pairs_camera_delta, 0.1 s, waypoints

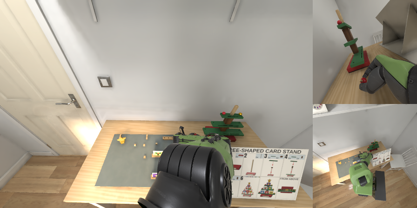R 319 251 850, 38 -1 93, 91 21 -37, 7, tips 15 30 125, 15 61 126, 6 44 65, -10 42 58. Base. Head -60 39. Camera 766, 0 -78 -63

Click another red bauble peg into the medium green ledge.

position x=-14 y=-10 z=-23 rotation rx=+9.0 ry=+5.0 rz=+5.2 grip=-7 thumb thumb_x=+0 thumb_y=+10 thumb_z=-3 index index_x=+1 index_y=-9 index_z=-3 middle middle_x=+0 middle_y=+1 middle_z=-1 ring ring_x=+0 ring_y=-1 ring_z=+1 | base forward=+0 left=+0 turn_left=+0.0 | head pan=+0.1 tilt=+0.0
